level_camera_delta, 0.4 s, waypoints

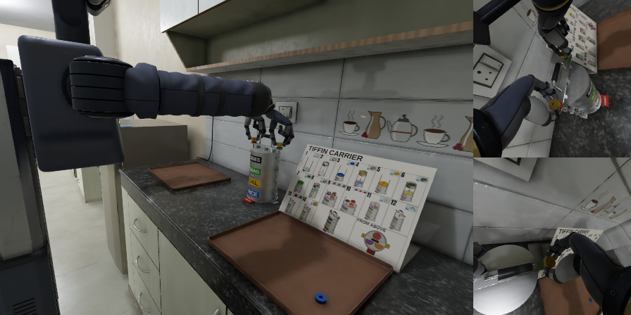R 180 158 949, 0 100 0, 100 0 -5, 21, tips 14 28 124, 24 64 126, 6 64 125, -10 43 56, -22 42 51. L 85 158 1073, 0 100 0, -96 0 28, 20, tips 16 -28 124, 24 -63 126, 6 -64 125, -10 -43 56, -22 -41 51. Base. Camera 426, 1 23 97, 100 -4 0

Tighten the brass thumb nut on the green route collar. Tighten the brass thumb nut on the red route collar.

R498500500500441501508t500496500i500504500m500504500r500499500l501499501 L500500501499496500505t500502500i500497500m500497500r500500500l501501501 B500500500
